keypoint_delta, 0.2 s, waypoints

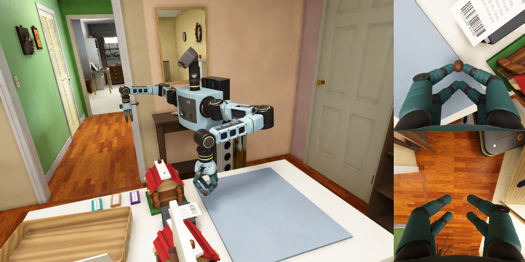R -543 514 1670, 0 100 0, 33 0 -94, 26, tips 18 -21 131, 19 21 131, -19 22 131, -19 -21 131. L 11 561 803, 0 100 0, -94 0 35, 11, tips 19 11 129, 19 -15 130, -19 -4 130, -19 5 130. Base. Camera 674, -2 36 93, 100 5 0

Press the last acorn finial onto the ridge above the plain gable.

R500500501500501493496501502t500501500i500500500m500499500r500500500 L443443520511501497491501505t499471481i500544466m500540463r500461464 B500500500
